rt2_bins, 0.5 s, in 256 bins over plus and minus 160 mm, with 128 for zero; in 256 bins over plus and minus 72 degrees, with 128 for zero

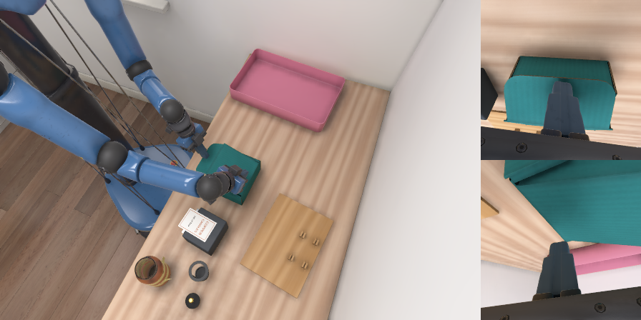R 656 -23 134, 16 64 -75, -97 24 0, 0. L 482 3 113, 41 -9 -91, 20 98 0, 0. Base. Camera 881 -420 1123, -23 40 -89, 91 40 -6

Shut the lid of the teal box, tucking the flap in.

0 138 130 117 127 132 126 255 130 128 143 128 128 127 255 128 128 128
